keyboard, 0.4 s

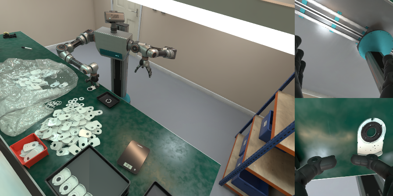R -401 1018 1230, -3 100 3, -79 -4 61, 20, tips 0 -20 129, 23 101 130, 0 18 131, -23 100 131. L 69 794 1238, 0 100 0, -97 0 25, 126, tips 0 76 145, 23 -74 147, 0 -74 147, -23 -74 147. Base. Camera 1833, 9 66 74, 99 -14 0

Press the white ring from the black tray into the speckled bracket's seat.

R> d65 f1 s56 k1 l1
